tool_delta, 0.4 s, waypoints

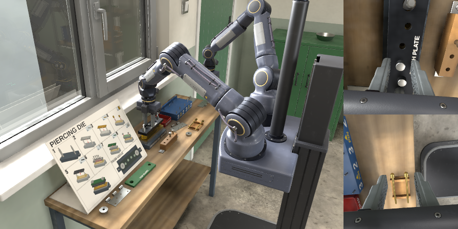R 202 690 1596, 0 100 0, 89 0 -46, 40. L -104 762 1356, 0 100 0, 89 0 -45, 30. Base. Camera 862, 0 46 89, 100 -1 0

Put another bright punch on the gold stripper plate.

R500500500500500500500 L509533465 B500500500
